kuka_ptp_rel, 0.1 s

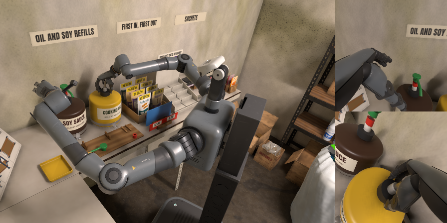R joints 96 53 -83 92 76 -61 53, 695 -65 206, 0 0 -100, 98 22 0, 49, tips 10 14 123, 26 79 125, 6 80 125, -13 42 57. L joints 47 73 -17 79 -79 47 -157, 688 277 364, 37 -67 -65, -92 -17 -35, 96, tips 17 13 122, 29 -106 123, 6 -107 125, -18 -107 121. Torso joints 573. Base. Camera -117 908 957, 31 -76 -57, -89 -45 11

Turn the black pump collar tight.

R: GRIP(34.4)
R: SET_thumb({thumb_x -2.2, thumb_y -8.7, thumb_z 2.9})
R: SET_index({index_x -0.2, index_y 3.8, index_z 0.9})
R: SET_middle({middle_x 0.0, middle_y 5.0, middle_z 1.9})
R: SET_ring({ring_x -0.2, ring_y 1.2, ring_z -0.4})
